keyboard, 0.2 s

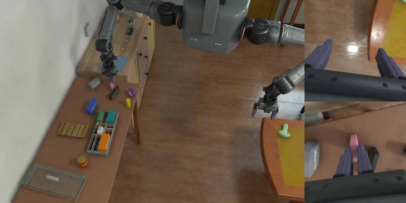R -295 1243 1310, 0 100 0, 98 0 -19, 14. L 611 1228 987, 0 100 0, 97 0 -24, 94. Base. Camera 1974, -2 74 67, 100 2 0

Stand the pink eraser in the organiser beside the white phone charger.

R> r3 x3
